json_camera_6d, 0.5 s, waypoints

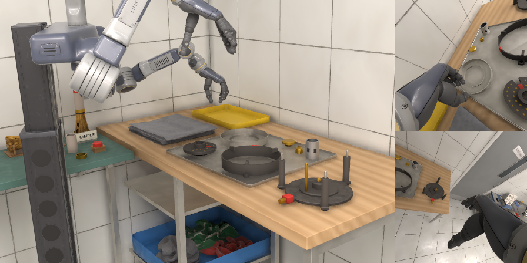R 23 -202 1237, 4 96 28, 99 -8 14, 96, tips 15 -12 123, 21 106 124, 4 106 125, -13 107 122, -28 104 102. L 76 -132 2078, 4 96 28, -100 3 3, 23, tips 15 -28 124, 21 -65 125, 4 -67 125, -12 -67 122, -28 -69 109. Base. Camera 647, -4 -96 -28
{"right": {"position": [0.023, -0.202, 1.237], "rotation": [-0.160, -0.273, 0.949, 0.986, -0.081, 0.143], "gripper": 0.096, "thumb": [0.015, -0.012, 0.123], "index": [0.021, 0.106, 0.124], "middle": [0.004, 0.106, 0.125], "ring": [-0.013, 0.107, 0.122], "little": [-0.028, 0.104, 0.102]}, "left": {"position": [0.076, -0.132, 2.078], "rotation": [-0.017, 0.279, -0.960, -0.999, 0.030, 0.027], "gripper": 0.023, "thumb": [0.015, -0.028, 0.124], "index": [0.021, -0.065, 0.125], "middle": [0.004, -0.067, 0.125], "ring": [-0.012, -0.067, 0.122], "little": [-0.028, -0.069, 0.109]}, "base": [0.000, 0.000, 0.000]}

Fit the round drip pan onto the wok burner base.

{"right": {"position": [0.023, -0.202, 1.237], "rotation": [-0.160, -0.273, 0.949, 0.986, -0.082, 0.143], "gripper": 0.096, "thumb": [0.015, -0.012, 0.123], "index": [0.021, 0.106, 0.124], "middle": [0.004, 0.106, 0.125], "ring": [-0.013, 0.107, 0.122], "little": [-0.028, 0.104, 0.102]}, "left": {"position": [0.092, -0.044, 2.108], "rotation": [-0.041, 0.286, -0.958, -0.998, 0.024, 0.049], "gripper": 0.024, "thumb": [0.015, -0.028, 0.124], "index": [0.021, -0.066, 0.125], "middle": [0.004, -0.066, 0.126], "ring": [-0.012, -0.067, 0.122], "little": [-0.028, -0.069, 0.109]}, "base": [0.000, 0.000, 0.000]}
